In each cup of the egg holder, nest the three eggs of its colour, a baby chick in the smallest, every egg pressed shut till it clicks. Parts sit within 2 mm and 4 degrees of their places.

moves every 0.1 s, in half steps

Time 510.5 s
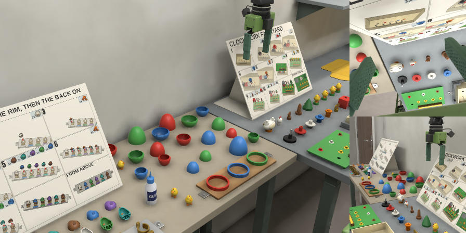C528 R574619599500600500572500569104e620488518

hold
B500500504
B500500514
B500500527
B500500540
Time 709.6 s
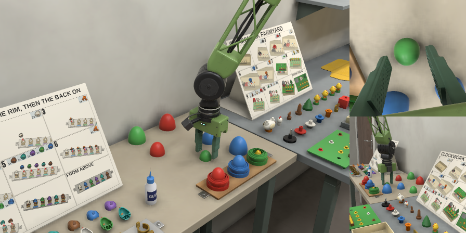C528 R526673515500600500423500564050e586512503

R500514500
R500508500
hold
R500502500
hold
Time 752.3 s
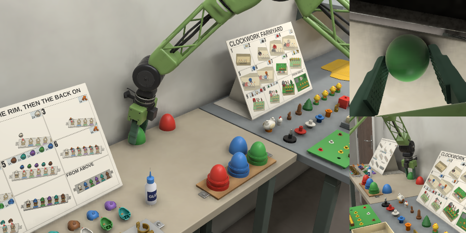C528 R470674540481598508539500592057e566535513

R500500500500500500490
R500500500500500500490
R500496500500500500490
R500492500
R500482500500496500500
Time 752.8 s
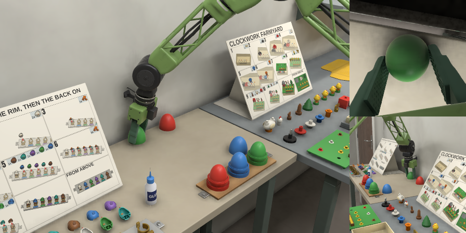C528 R470673540481598508539500592056e567535513

R502468500500492500500
R516452495500486500500
R533440488500480500500
R555438480500474500500
R576446473500468498500
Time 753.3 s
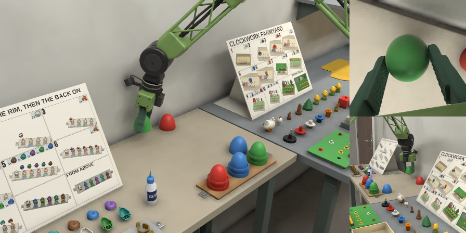C528 R475661538479598506526500597056e576524512

R592460470500466498500
R598472468500468498500
R602480465500468498500
R602488465500466498500
R604492467498466498500
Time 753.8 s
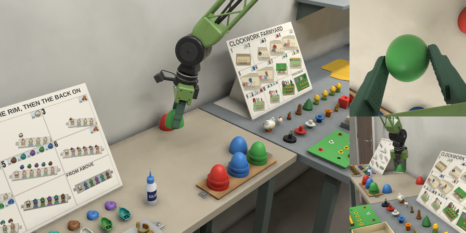C528 R504652528479598499491499600056e594506508

R604496467498466498500
R604498467500468500500
R604500465500468498500
R606500465500466498500
R604502467500466498500
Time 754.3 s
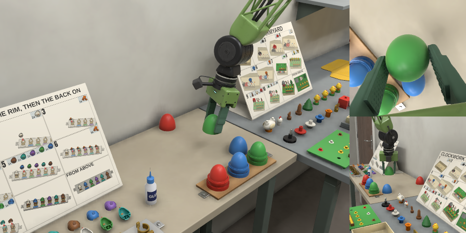C528 R533651519480598492460499592056e609495505

R604500467498466498500
R604500465498466498500
R596500468500470498500
R579500475500476498500
R555502482500482500500
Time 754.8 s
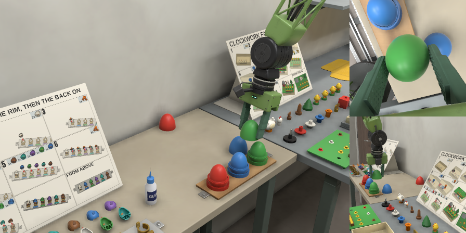C528 R559651511484598487436500577056e622488503

R535502490500488500500
R518500495
R506500498
hold
R500500500
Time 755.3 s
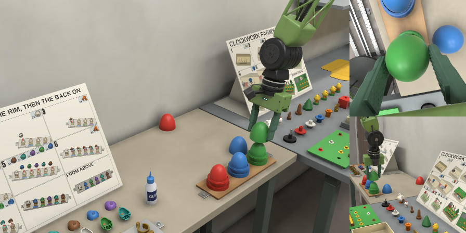C528 R564652509485598486432500573056e624486503

hold
hold
hold
hold
R500514500
R500530500
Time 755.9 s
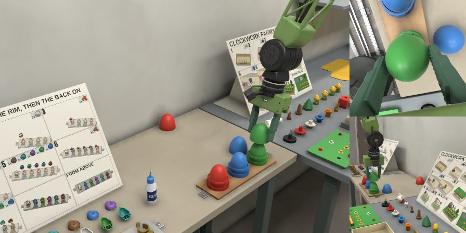C528 R564654509485598486432500573056e623487503

R498544502
R500548502
R500540500
R500528500
R500516500
